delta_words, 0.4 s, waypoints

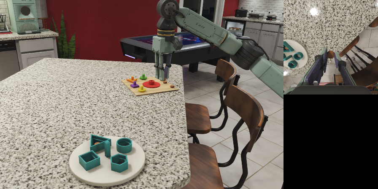R 91 294 918, -1 100 0, 83 1 55, 21. Base. Camera 514, 1 38 92, 100 -2 0

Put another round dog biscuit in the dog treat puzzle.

R right 0 tipaway 0 close 1 B598560499
